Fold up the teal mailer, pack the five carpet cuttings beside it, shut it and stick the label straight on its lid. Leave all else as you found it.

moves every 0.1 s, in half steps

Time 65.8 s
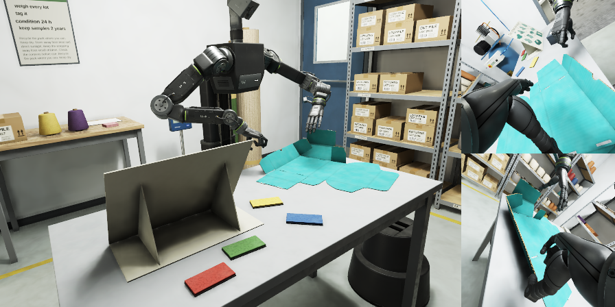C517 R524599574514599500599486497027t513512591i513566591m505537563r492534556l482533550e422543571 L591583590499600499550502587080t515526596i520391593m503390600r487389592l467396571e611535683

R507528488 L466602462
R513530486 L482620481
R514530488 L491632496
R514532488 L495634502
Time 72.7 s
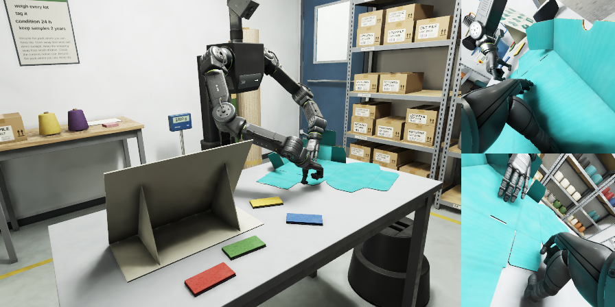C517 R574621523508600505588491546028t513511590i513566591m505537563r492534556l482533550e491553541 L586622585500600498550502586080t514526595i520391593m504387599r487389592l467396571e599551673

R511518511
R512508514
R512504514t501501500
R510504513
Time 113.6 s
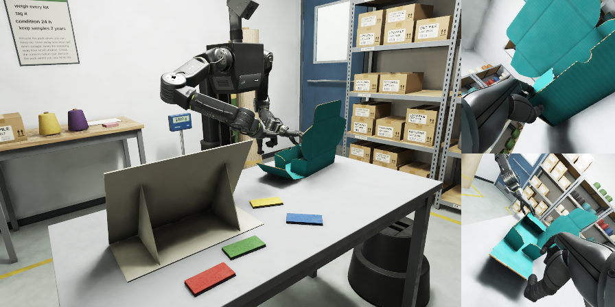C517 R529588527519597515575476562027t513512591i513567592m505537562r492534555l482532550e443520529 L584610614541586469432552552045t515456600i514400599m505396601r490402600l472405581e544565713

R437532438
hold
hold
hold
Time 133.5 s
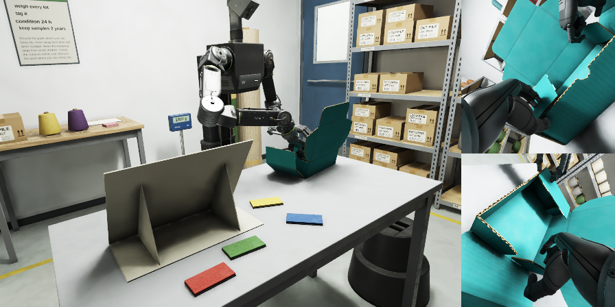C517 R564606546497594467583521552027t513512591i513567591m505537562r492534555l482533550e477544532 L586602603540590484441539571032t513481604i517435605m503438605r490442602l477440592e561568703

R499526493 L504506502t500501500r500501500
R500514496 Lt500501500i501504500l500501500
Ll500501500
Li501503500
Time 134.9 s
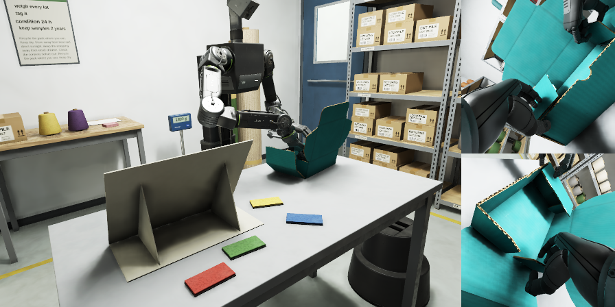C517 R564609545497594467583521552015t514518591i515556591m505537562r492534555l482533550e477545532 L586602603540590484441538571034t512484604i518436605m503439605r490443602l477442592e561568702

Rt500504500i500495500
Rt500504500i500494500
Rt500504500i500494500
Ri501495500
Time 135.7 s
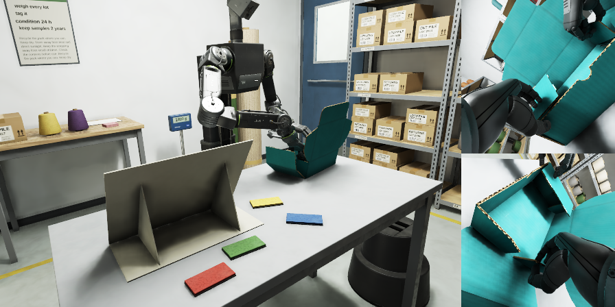C517 R564609545497594467583521552000t514528591i516543592m505536562r492534555l482533550e477545532 L586602603540590484441538571034t512484604i518436605m503439605r490443602l477442592e561568702

Rt500502499i500497498
Rt501509495i502491493m500500498r500500498l500500498
Rt502515491i503485489m500500497l501500498
Rt503517490i504484487r500500497
Rt503517490i504483487m500500497l501501498
Rt503518490r500500498l501500498
Rm500500497r500500498
Rr500500498l500500498
hold
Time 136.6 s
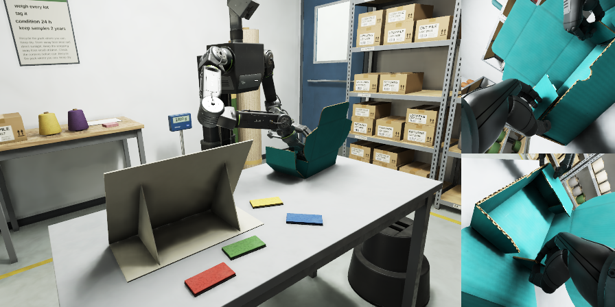C517 R564609546497594467583521552000t514529590i516542592m505537556r492534551l482533546e476545532 L586602603540590484441539571034t512484604i518436605m503439605r490443602l477442592e561568702

Rm500500498r500500498l500500498
hold
R497500501498502499500m500500498r500501498l500501498 L503508503
R497502503495502496500 L503510503
R493504506492502494500 L503512503
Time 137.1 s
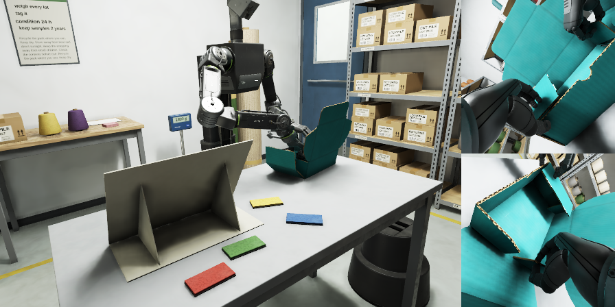C517 R564609546498594466583520551000t514529590i516543592m505537554r492535548l482534543e476545533 L586602603540590484441539571034t512484604i518435605m503439605r490443602l477442592e561568702

R493506506489500491500m500501499r500501499l500501499 L503514503
R492508508489500491500 L503514503
R495508507489500491500 L503516503
R495508507490500493500e490504504
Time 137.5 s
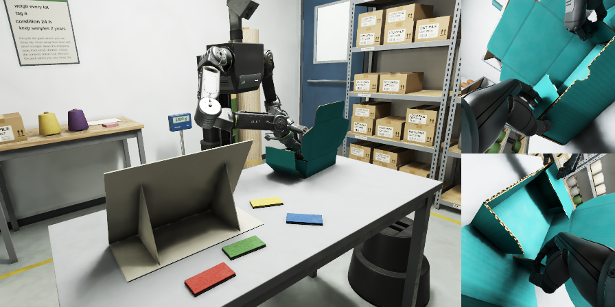C517 R563610546503592461584519550000t514529590i516542591m505538553r492535548l482535543e474546534 L586602603540590483441539571035t512484604i518435605m503438604r490443602l477442592e560568702

R496510505492500494500e492504503 L505516504
R496510505492500494500 L506518502504500502500m500501501
R496508505492502494500
R497508503493502495500 L506518502
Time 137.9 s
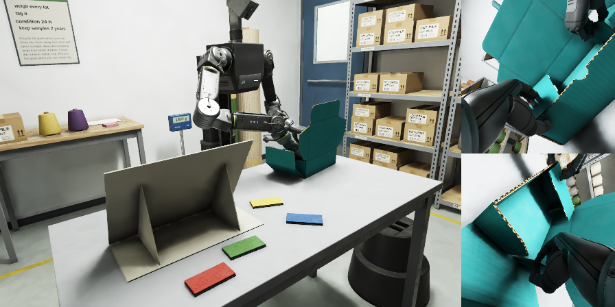C517 R562611547506590457585518549000t514529590i516542591m505538553r492535547l482535543e472547534 L586603603540590483442539571035t512484604i518435605m503438604r490443602l477442592e560568702

hold
hold
hold
hold
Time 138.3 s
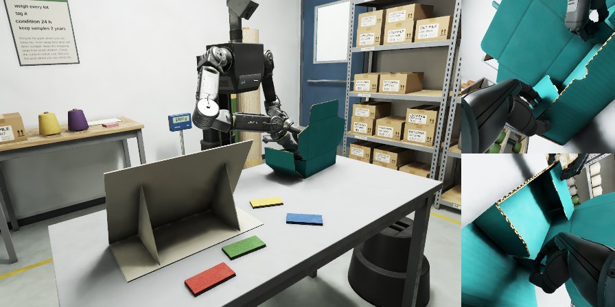C517 R562611547507589456585517549000t514529590i516542591m505538553r492535547l482535543e472548535 L586603603540590483442539571035t512485604i518435605m503438604r490443602l477442592e560568702

hold
Rt502514492i503487491m500500499r500501499
R500502500t501505498i501495498m500500499r500501500
R500500500t500499500i500501500m500500501r500499500
R500498500t500499500m500500501r500499500
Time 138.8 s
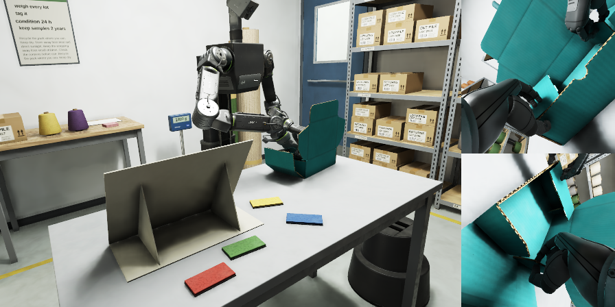C517 R562611547507589455586518549000t514528591i516543592m505538553r492535547l482535543e471548535 L586603602540590483442539571035t512485604i518435605m503438604r490443602l477442592e560568702

R502490501t500498500i499502500
R502484501t500497500i499502500
R504484502t500494500i499507500m500500501r500500501l500500501
Rt500490500i499513500m500499504r500499503l500499501
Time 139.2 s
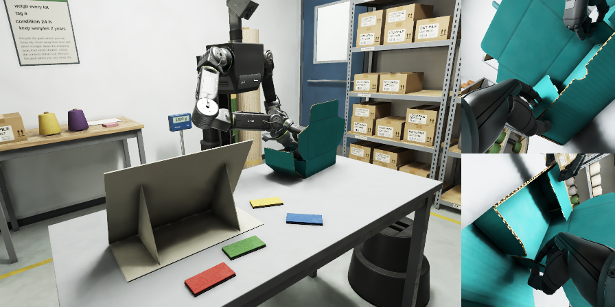C517 R562609547507589456586518549007t514524591i515548592m506538554r492535548l482535543e471547534 L586603602540590483442539571035t512485604i518435605m503438604r490443602l477442592e560568702

Rt499487501i498517500m500500504l500499503
R502498501t497487501i498516500m500500505r500499505l501498504
Rt498493500m500500505l501499505
Rt500498499r500500503
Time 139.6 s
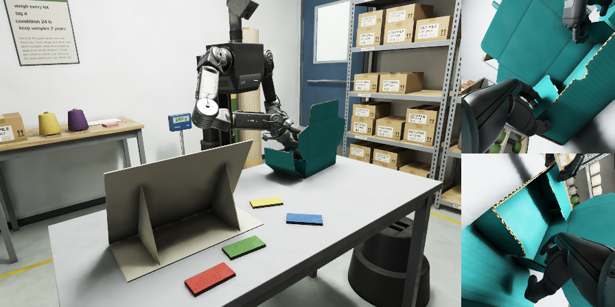C517 R562608547507589455586518549028t512511591i513566592m506537561r492534553l482533548e471547534 L586603602540590483442539571035t512485604i518435605m503438604r490443602l477442592e560568702

R502494501r499500503l500500503
R502462501m500500501
R503426499
R497404497503498499500r500500501
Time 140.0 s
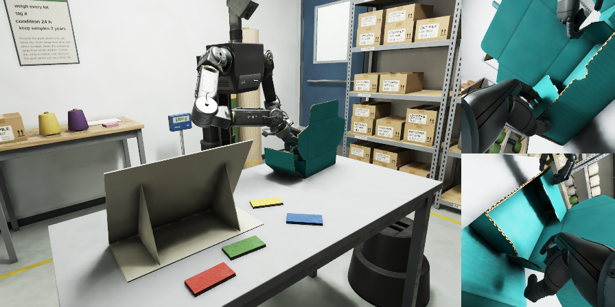C517 R562601547507589456586517549028t513512591i513567592m505537562r491534555l482533550e471545533 L586603602540590483442539571035t512485604i518435605m503438604r490443602l477442592e560568702

R492402494509496499500
R477418488520494498500
R465436481529492497500
R455452474538490497500
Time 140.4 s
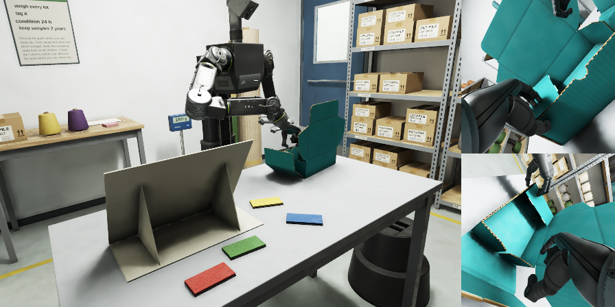C517 R558589546510593465584511553028t513512591i513567592m505537562r491534556l482533550e466537528 L586603602540590483442539571035t512485604i518435605m503438604r490443602l477442592e560568702

R447462471545490495500
R444468468549490493500
R443470465551490493500
R443474460549490493500
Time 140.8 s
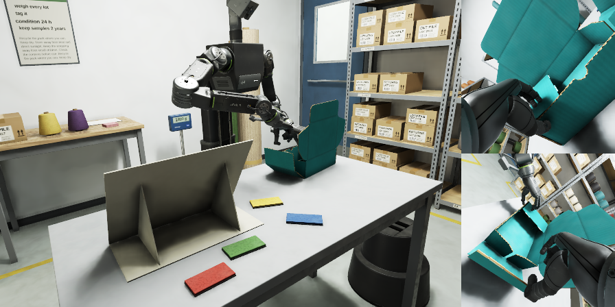C517 R548584542514599491580494559028t513512591i513567592m505537562r491534556l482533550e455525525 L586603602541590483442539571035t512485604i518435605m503438604r490443602l477442592e560568702

R442478458546492494500
R436490447538494492500
R425504436528496495500
R416520423517498496500
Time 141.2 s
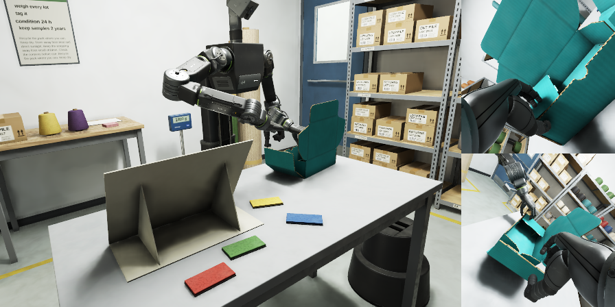C517 R537583534517598511578479560028t513512591i513567592m505537562r491534556l482533550e447518526 L586603602540590483442539571035t512485604i518435605m503438604r490443602l477442592e560568702

R411530419510498498500
R433524437
R462516462
hold
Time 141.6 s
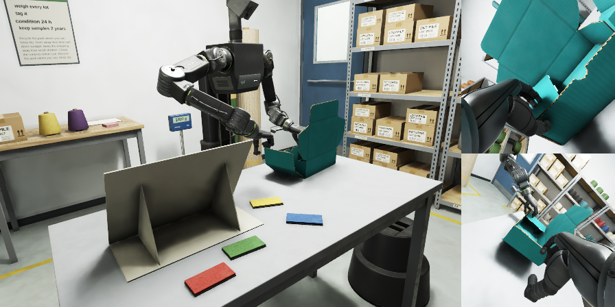C517 R527586525519597514577477559028t513512591i513567592m505537562r491534556l482533550e443514527 L586603602541590483442539571035t512485604i518435605m503438604r490443602l477442592e560568702

L507516505
hold
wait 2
Rt500499503i500503504m500500504
Rt501493510i501510511m499502518r500498510l501498505
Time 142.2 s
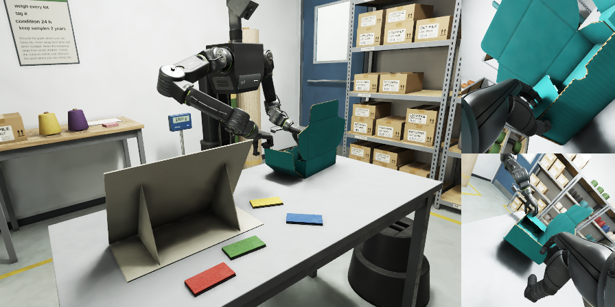C517 R526587525518597514577477560029t513511592i513569594m505537564r491533556l482533550e443514527 L586603603541590483442539571035t512485604i518435605m503437604r490443602l477442592e560568702

Rt502486513i502517512m498521536r499510534l501500521
Rt499481509i503516508m498541537r497534545l497520538
Rt499485503i504511502m499549524r498555535l493549533
Rr499547514l494550516
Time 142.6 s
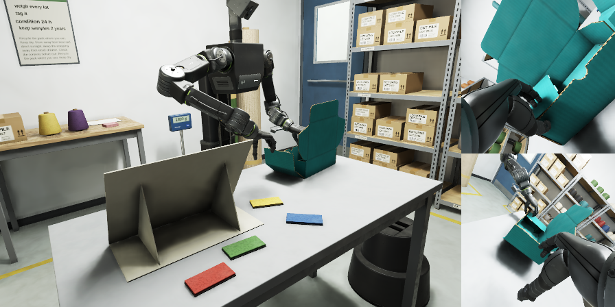C517 R526587525518597514577477560080t513492604i517588604m503579606r489573604l478563593e443514527 L586603603541590483442539571035t512485604i518435605m503437604r490443602l477442592e560568702

Rm500517501l497534498
Rt500498500r500510498l500513495
Rr500504499l500508496
Rm500501499
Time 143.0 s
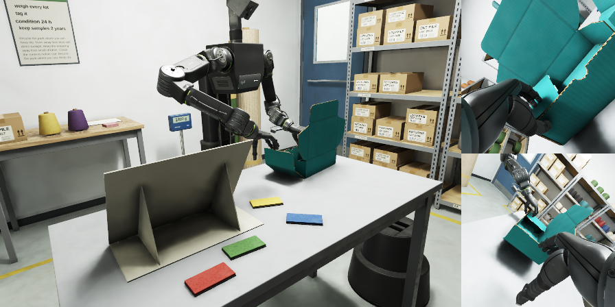C517 R526587525518597514577477560081t513489603i517589604m503589606r489590602l477587586e443514527 L586603603541590483442539571036t512485604i518435605m503437604r490443602l477442592e560568702

R506496502
R514488508503500497500
R521488513504500495500
R523516516506500492500
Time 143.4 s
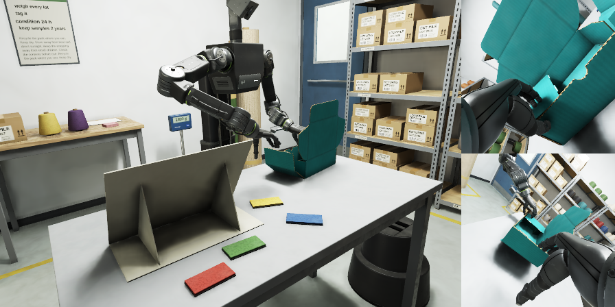C517 R528585526520597515577475559081t513489603i518589604m503590605r489590602l477588586e443514527 L586603603541590483442539571036t512485604i518435605m503437604r490443602l477442592e560568702

R523548516506500492500
R520574515
R519580517
R527568524e528550505
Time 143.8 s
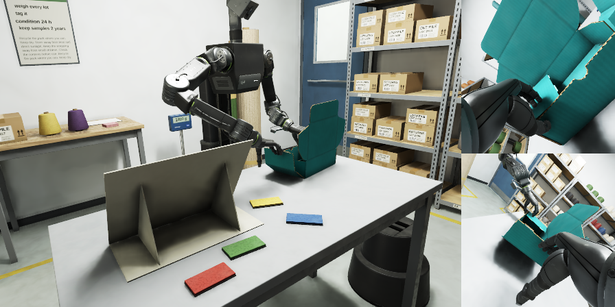C517 R531596528523596518576471559081t513489603i518589604m503590605r489590602l477588586e446522528 L586603603541590483442539571036t512485604i518435605m503437604r490443602l477442592e560568702

R536546533
R547516542
R557492550500500500500
R562480554
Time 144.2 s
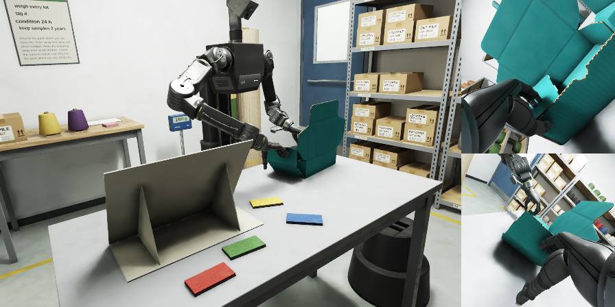C517 R538599535523596518576471559081t513489603i517589604m503590605r489590602l477588586e450527528 L586603603541590483442539571036t512485604i518435605m503437604r490443602l477442592e560568702

R564478558
R568484559i500501500
R568492559
R569502562503500497500
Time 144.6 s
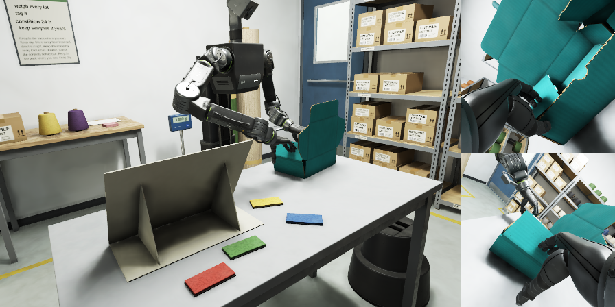C517 R548597544523596518576471559081t513489603i517588604m503589605r489590602l477588586e455531528 L586603603541590483442539571036t512485604i518435605m503437604r490443602l477442592e560568702

R564512558505500493500e543534505
R554526547505500493500
R540536534505500493500
R524530521m500502501
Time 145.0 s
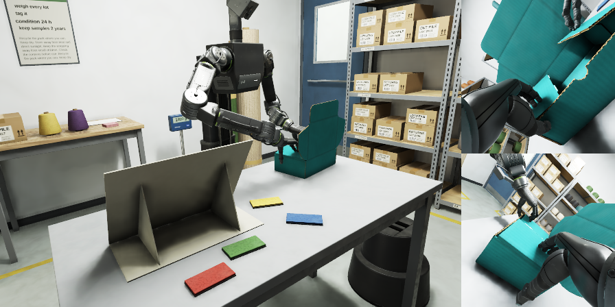C517 R556600551526594521574466558081t513489603i517588605m503589605r489590602l477588586e462536529 L586603603541590483442539571036t512485604i518435605m503437604r490443602l477442592e560568702

hold
hold
hold
Rm500499500
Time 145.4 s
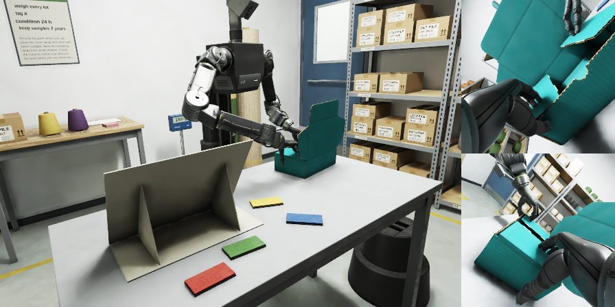C517 R557602552527594521574465557081t513489603i517588605m503591606r489590602l477588586e463538530 L586603603541590483442539571036t512485604i518435605m503437604r490443602l477442592e560568702

hold
R506502502t500504501i500496501m500495500r500496500l500497502
R510504502497500503500t500509501i500491501m500489500r500491500l500493504
R517506501496498505500t499512501i500488500m500487500r500489500l500491504
R520508500496498505500t499513501m500488500r500489500l500491504
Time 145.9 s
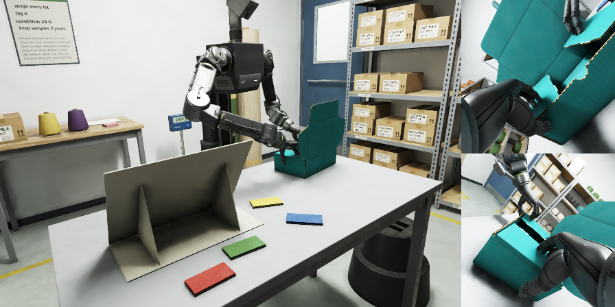C517 R558602552526594520574467558068t513499605i518578605m503580605r489580602l477580590e464539530 L586603603541590483442539571036t512485604i518435605m503437604r490443602l477442592e560568702

R522508500496498505500t500512500i500490500m500488500r500489500l500491503
R522508500496498505500t500505500i500499500m500495500r500494500l500493502
R522508500495498507500t501509500i500494501m500497500r500495500l500495501
R523508501495496507500t501521497i500487499m500494499r500496500l500496500
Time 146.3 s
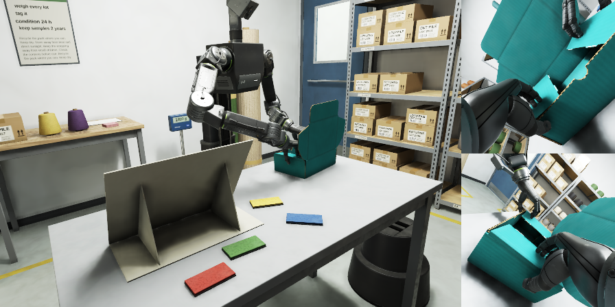C517 R561603552524595519574470560051t513510605i518572606m504574605r489571602l477572592e468539529 L586603603541590483442539571036t512485604i518435605m503437604r490443602l477442592e560568702

R523512501494498508500t502532493i500480498m500490499
R519524502490498513500t502527492i499482497m500490499r500495500l500496500
R516532504487500516500t501516496m500491500r500493500l500494500
R512526507t501504499i500494499m500495500r500490500l500491500
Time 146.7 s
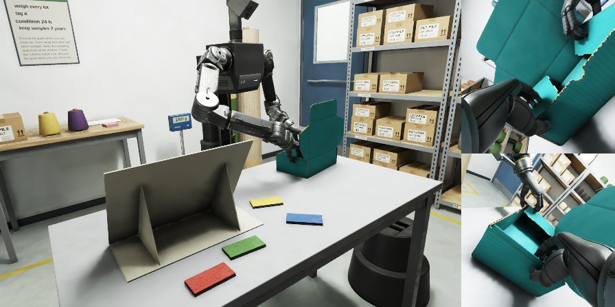C517 R563606551517598514575478562021t512526602i517558604m504562604r489564602l476566592e472540529 L586603603541590484442539571036t512485604i518436605m503437604r490443602l477442592e560568702

R508520508492500508500t501494502i500499500m500500501
Rt501493502i501503501
Ri500504501
Rt500499501i500500501m500499500l500497500
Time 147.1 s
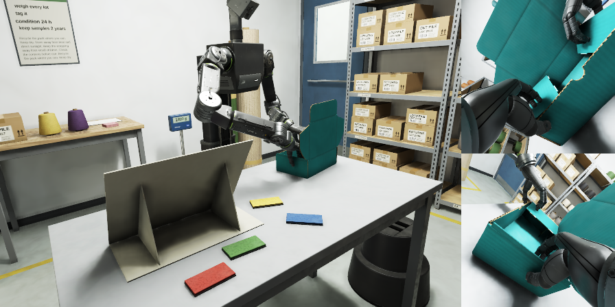C517 R564608552515598512576481562031t513518604i518561605m503563605r489559602l476560592e474540529 L586603603541590484442539571036t512485604i518435605m503437604r490443602l477442592e560568702

Rm500499500
R501504503499500502500t500505499i500496500m500498500
R500516500496500505500t501516496i500492498m500496499r500497499
R498528499493500510500t502526491i500486496m500493498r500496499
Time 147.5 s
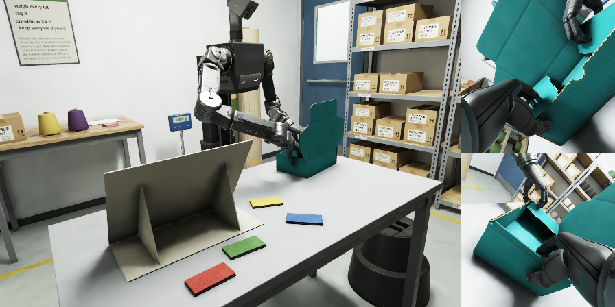C517 R564609552514599511576483563023t513523603i518557605m504560605r489558602l476558592e475540529 L586603603541590484442539571036t512485604i518435605m503437604r490443602l477442592e560568702

R496534498490500513500t503527490i500486496m500493498r500495499
R498534499490498513500t503525490i499485495m500493498r501495499l501498500
R498532499491498511500i499485495r501494499
R497530501494496508500t503520493r501494498 Lt500507500i500494500m501493501r500485500l500485500
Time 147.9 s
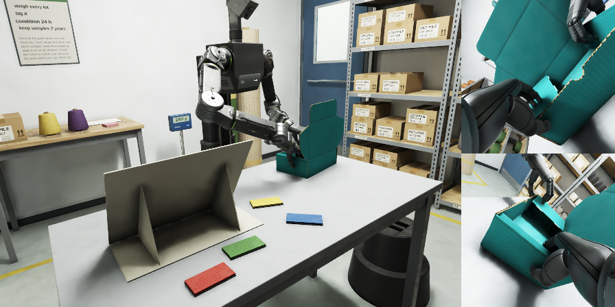C517 R562612550508600506576491564010t513531601i517552603m503554603r490554601l477556592e477540529 L586603603541590484442539571036t512485604i518435605m503436604r490443602l477441592e560568702

R499524502495496507500i500489497r500495499l500499500
R499518502 Lt500503500i500498500m501496501r500491500l500490500
R497516501498496506500 Lt500503500i499498500m501496502r500497500l501497500
R497514501498496506500r500496499 Li499498500m501495502r500498500l500499500
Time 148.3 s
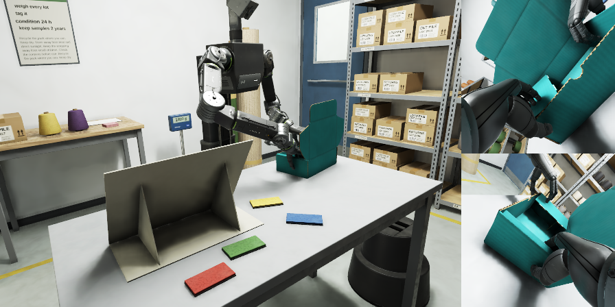C517 R562613550505600504575493565007t513533601i517551603m503553603r490553601l477555592e478540529 L586604603540590484442539571046t512490604i518431605m503433604r489430602l477427592e560568702

R498514499498496506500t504519492i500486495m500495499l500497500 Lt500503500i499497500m501494502r500498500
R496514498498496506500m500494499r500495499l500496500 Lm500493503
R496514500496496505500i499486495 Li500498500m500494503
R494514499496494505500
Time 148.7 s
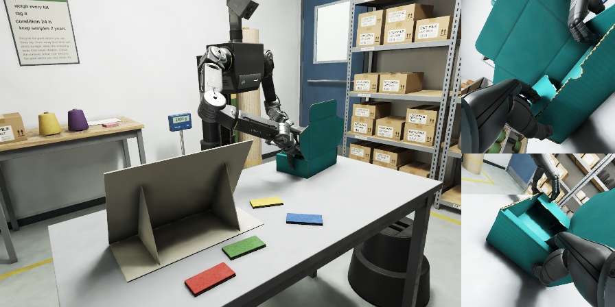C517 R562614550503600502574496567004t513534601i518550603m503551603r489551601l477552592e478540528 L586604603540590484442539571052t512493604i517428605m504427605r489428602l476427592e560568702

R494514499t503517493i499486495r501495499l501497499 Lm500497502
R493514497498496504500t503518493i500485495m500495499 Li501501500m500498502
hold
R493516497498498504500t503518492i499484494m501494498r500495498l500499500 Lm499500501
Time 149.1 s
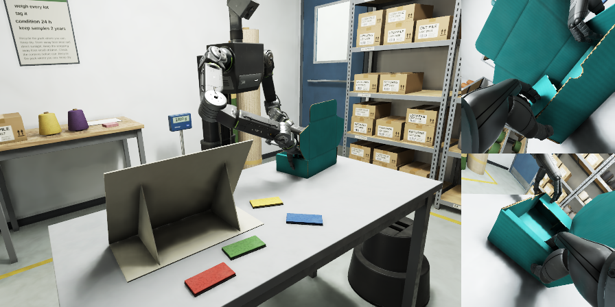C517 R562613550502600502573497569004t513535602i519550605m503551604r490551601l477551592e479539528 L586604603540590484442539571053t512493604i518428605m504426606r489428602l476427592e560568702

Rt503521489i498486494m501495498r500498500 Li500501500
R494516499 Lm499502501
Li500502500
Lm500503501
Rt503516492i500487495m500496499 Lm500504501
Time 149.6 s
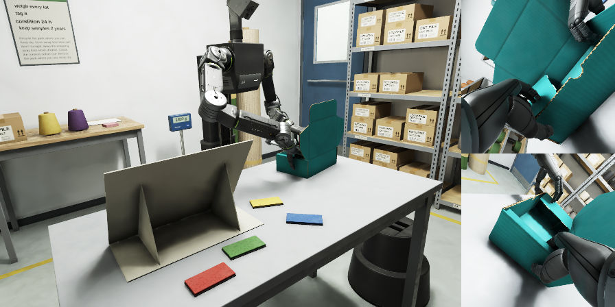C517 R561614550502600501572498569004t513535601i517551604m504552604r490552602l476552592e479539528 L586604603540590484442539571053t512493604i518429605m503426606r489428602l476427592e560568702

Rt502512495i500489496m500497499
R494514498t502508497i501491498m500498500r500498499 Lm500505500
Rt502506498i500492498
Rt501504499i500493498m500499500 Lm500506500
Rt501504499i500493498r500499500
